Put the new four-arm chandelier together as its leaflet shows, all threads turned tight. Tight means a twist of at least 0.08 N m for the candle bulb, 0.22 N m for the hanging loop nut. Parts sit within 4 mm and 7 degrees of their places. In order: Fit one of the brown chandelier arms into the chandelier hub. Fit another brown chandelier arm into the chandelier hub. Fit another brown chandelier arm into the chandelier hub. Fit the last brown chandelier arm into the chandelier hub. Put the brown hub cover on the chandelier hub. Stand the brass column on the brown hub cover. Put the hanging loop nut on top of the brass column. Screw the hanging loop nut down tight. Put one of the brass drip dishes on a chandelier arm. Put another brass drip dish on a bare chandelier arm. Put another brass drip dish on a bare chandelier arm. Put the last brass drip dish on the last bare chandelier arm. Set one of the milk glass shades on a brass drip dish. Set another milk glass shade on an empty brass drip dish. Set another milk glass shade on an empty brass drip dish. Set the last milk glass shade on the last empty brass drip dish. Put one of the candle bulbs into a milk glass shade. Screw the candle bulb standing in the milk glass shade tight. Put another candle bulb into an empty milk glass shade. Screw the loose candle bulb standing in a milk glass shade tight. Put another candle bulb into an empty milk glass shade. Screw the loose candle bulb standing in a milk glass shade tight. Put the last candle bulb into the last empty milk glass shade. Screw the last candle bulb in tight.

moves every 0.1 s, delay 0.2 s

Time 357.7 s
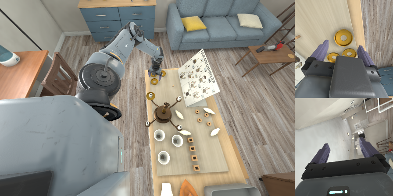C564 R621558146598482503516595526094e514510117 L524710411500600500410500544093e486584377 E585563

L499530498
L499527500
L500522501
L500517500
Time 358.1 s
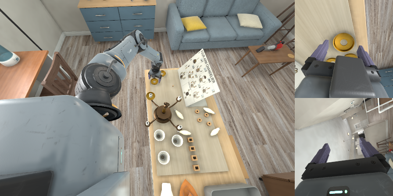C564 R621558146598482503517595525094e514510117 L524720410500600500410500544093e491591374 E585563

L500509500
hold
hold
hold
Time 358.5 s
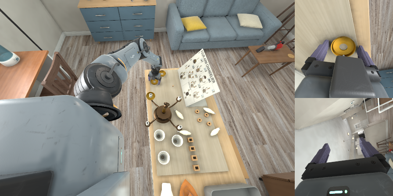C564 R621558146598482503516595525094e514510117 L524726410500600500410500544093e494598371 E585563

L500500500500500500460
L500500500500500500460
L500500500500500500460
L501500500500500500460
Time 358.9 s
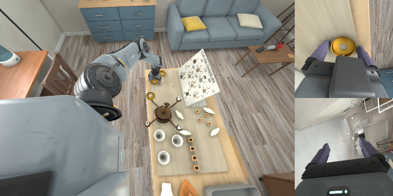C564 R621558146598482503516595525094e514510117 L524726410500600500410500544093e494598371 E585563

L500500500500500500460
L500500500500500500490
L500497500500500500490
L500484500500500500490
L501468500500501500500
